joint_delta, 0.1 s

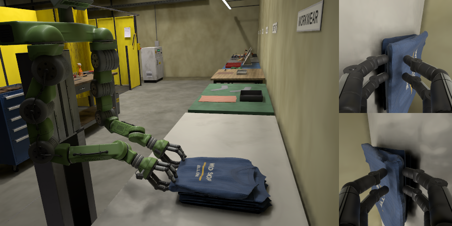R joints -22 -28 15 104 138 41 26, 502 -111 878, 87 2 -50, -50 -1 -87, 25, tips 18 -21 147, 18 20 146, -18 21 146, -18 -21 146. L joints -32 -24 11 104 124 51 38, 497 81 878, 87 2 -50, 50 1 87, 25, tips 18 21 147, 18 -20 147, -18 -21 147, -18 21 147. Torso joints 775. Base. Camera 780 -1009 1448, -28 92 -28, 96 27 -5

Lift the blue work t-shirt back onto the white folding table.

R500501500498506497498497t500501500i500500500m500499500r500501500 L499501500499507494500498t500500500i500501500m500501500r500499500 B500500500
